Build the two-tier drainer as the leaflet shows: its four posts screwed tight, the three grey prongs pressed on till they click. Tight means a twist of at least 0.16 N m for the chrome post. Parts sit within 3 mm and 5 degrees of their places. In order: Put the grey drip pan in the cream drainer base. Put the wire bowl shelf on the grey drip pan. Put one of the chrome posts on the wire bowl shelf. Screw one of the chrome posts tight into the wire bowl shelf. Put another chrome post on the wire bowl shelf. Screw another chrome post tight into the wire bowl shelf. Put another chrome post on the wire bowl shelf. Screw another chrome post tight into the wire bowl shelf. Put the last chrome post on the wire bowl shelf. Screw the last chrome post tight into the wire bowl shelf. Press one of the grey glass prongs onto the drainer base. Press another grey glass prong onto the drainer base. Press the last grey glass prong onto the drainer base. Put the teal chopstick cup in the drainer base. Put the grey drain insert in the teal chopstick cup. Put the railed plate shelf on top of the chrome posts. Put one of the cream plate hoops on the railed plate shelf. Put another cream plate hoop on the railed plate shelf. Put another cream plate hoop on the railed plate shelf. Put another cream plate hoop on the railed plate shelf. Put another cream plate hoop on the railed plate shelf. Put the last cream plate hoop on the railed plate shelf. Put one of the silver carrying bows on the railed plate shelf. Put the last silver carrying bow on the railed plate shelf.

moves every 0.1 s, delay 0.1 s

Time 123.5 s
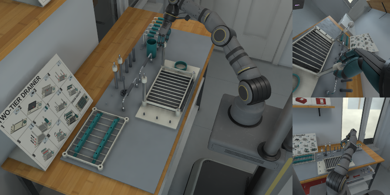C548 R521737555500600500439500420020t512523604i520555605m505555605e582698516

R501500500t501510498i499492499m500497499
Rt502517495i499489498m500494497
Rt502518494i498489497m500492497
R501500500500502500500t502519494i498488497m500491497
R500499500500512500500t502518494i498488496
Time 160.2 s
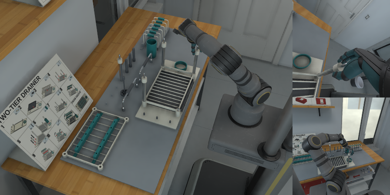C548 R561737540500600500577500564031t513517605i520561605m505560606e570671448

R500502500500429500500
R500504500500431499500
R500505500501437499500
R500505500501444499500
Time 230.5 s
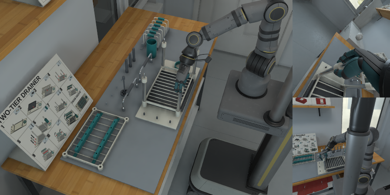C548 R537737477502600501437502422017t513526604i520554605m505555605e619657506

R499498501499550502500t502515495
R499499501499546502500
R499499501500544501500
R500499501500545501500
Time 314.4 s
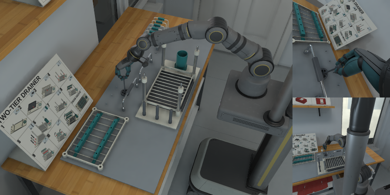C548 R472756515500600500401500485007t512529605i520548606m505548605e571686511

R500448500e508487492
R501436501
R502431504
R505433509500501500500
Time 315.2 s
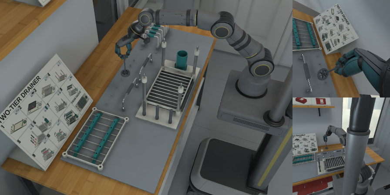C548 R474725520500600501401500486006t513529604i521548606m505548605e576679510

R532492563500505500500
R534496566500505500500
R535499568500505499500
R535499568500505499500
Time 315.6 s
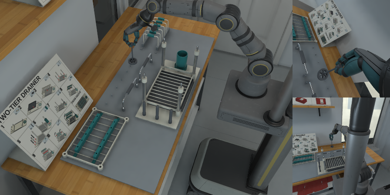C548 R483722538499600501400499491006t513529604i521548606m505548605e582674515

R535500569500505499500
R535499569500505500500
R535500567500505500500
R536500563500504500500
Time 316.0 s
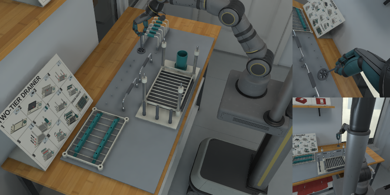C548 R494722559500600500400500496006t513529604i521548606m505548605e586673522

R539500554
R543500542500500500500
R548499526500497500500
R552498511500493500500
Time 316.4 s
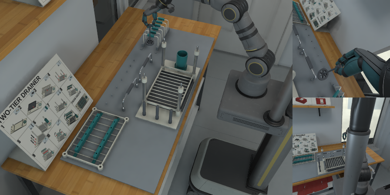C548 R505723575500600500400500498006t513529604i521548606m505548605e591672528

R557498494500490499500
R562499481500487499500
R564499471500485499500t501510497i498493498
R565499467500484499500t502511496
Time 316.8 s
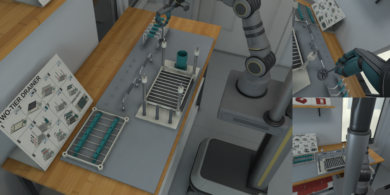C548 R522722574500600501401500488006t513529604i521548606m505548605e601666526

R561499467500485499500i498492497m500496498
R554501470499486499500
R542504476499489499500t502511497
R530508484
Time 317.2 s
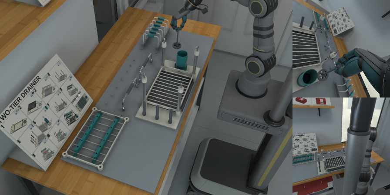C548 R541722565500600501404500473006t512529604i520547606m505548605e613659517

R518512490499496499500
R509515495
R504512498
R501507500500499500500
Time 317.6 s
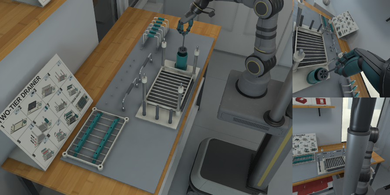C548 R547726561500600500405500469006t512529605i520547606m505548605e617658513

R501503500
R500501500
hold
hold
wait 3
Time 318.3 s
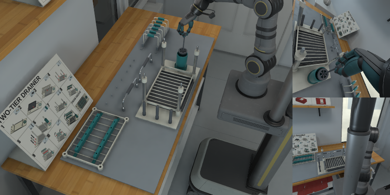C548 R547727561500600500405500468006t512529605i520547606m505548605e617658513

R499500501
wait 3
R499504500498500500500
R499509500497500500500
R499515500
R499520500
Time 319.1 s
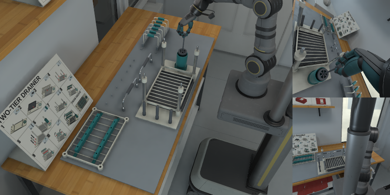C548 R547728561500600499405500468006t512529605i520547606m505548605e616658514

R499527500499500501500
R500534501
R500540501
R500542501500500500500
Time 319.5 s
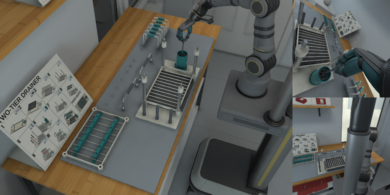C548 R546737561499600497405499468006t512529605i520547606m505548605e614659516

R500540500
R500536500
R500528500
R500521500
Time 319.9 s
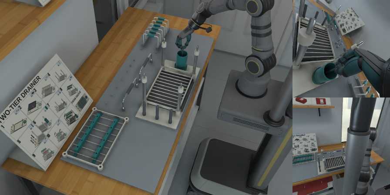C548 R546747561499600497405499468006t512529605i520547606m505548605e611661520

R500515500
R500511500t502509497i499494498m500497499
Rt501503499i500498499m500499499
Rt500499500i500501500m500501500
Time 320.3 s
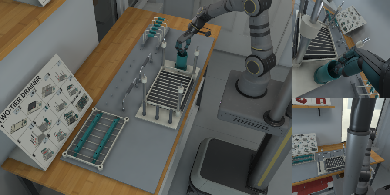C548 R546753561499600497405499468006t512529605i521547606m505548605e609662523

Rt500499500i499501500m500501500
Rt500498500i499502500m500502500
Rt500498500i500502500m500503500
Rt500494500i500507500m500506500
Rt500492500i500510500m500509501
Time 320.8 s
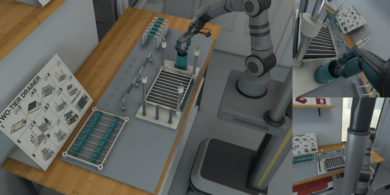C548 R546754561499600498405499468012t512526605i520550606m505551605e609662523

Rt500494500
Rm500504500
hold
hold
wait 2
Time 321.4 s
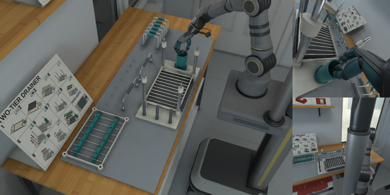C548 R546754561499600497405499468028t512519605i520560606m505559605e609662523

R500487501
R499474501
R500459501
R500450500
R500445500
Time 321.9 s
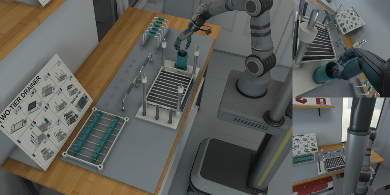C548 R546748561499600498405499468028t512519605i520560606m505559605e611661521

R500443500i500499500
R500443500
R500445501
R500451501t501500500
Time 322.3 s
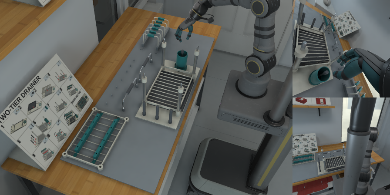C548 R546731561499600498405499468028t512519605i520559606m505559605e615659515

R500459501
R500472500
hold
hold
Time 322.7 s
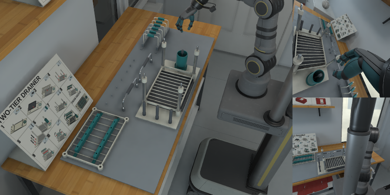C548 R546719561499600498405499468028t513519605i520559606m505559605e617658513

hold
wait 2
Rt500499500i500503500m500501500
Rt500487501i500516499m500509500
Rt498469498i499532495m500525499
